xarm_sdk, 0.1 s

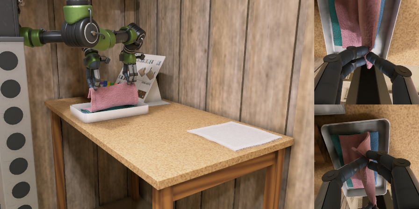R 443 -42 955, 3 -2 -100, -16 -99 1, 0, tips 0 -7 142, 12 7 144, -12 7 144. L 266 -15 943, 4 1 -100, -16 -99 -1, 0, tips 0 8 142, 12 -6 144, -12 -7 144. Base. Camera -429 -1164 1167, 67 71 -22, 73 -68 1
right.set_servo_cartesian([443.1, -42.4, 954.8, 179.2, -1.9, -9.0])
right.set_gripper_position(0)
right.move_thumb(0.0, -7.0, 141.8)
right.move_index(11.5, 7.2, 144.2)
right.move_middle(-11.5, 7.5, 144.1)
left.set_servo_cartesian([265.8, -14.8, 942.8, -179.3, -2.1, -9.2])
left.set_gripper_position(0)
left.move_thumb(0.0, 7.7, 142.1)
left.move_index(11.5, -6.4, 144.0)
left.move_middle(-11.5, -6.7, 144.0)
base.move(0.0, 0.0, 0.0)

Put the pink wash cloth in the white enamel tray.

right.set_servo_cartesian([442.8, -42.4, 952.2, 179.2, -1.9, -9.0])
right.move_thumb(0.0, 9.8, 132.8)
right.move_index(11.5, -7.1, 137.3)
right.move_middle(-11.5, -6.4, 137.6)
left.set_servo_cartesian([265.5, -14.8, 940.4, -179.3, -2.1, -9.2])
left.move_thumb(0.0, -10.1, 132.1)
left.move_index(11.5, 6.8, 137.6)
left.move_middle(-11.5, 6.8, 137.8)
